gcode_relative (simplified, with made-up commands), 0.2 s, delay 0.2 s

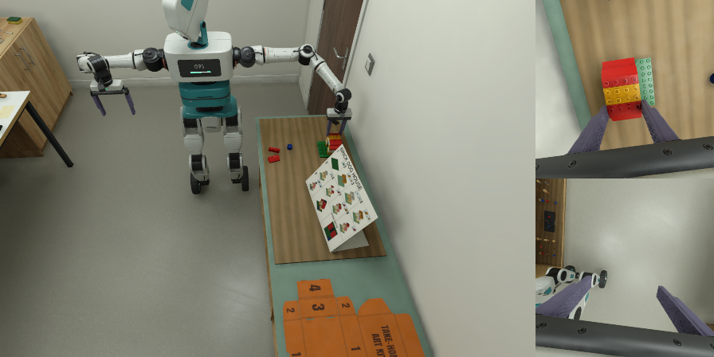R 302 -405 331, 0 0 -100, 0 -100 0, 128. L 289 714 110, 2 0 -100, -5 -100 0, 62. Base. Camera 1556 174 1336, -62 8 -78, 9 100 3

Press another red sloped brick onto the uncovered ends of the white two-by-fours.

T2 G91 G1 X0.0 Y0.0 Z1.0 A0.0 B0.0 C0.0 S75.4
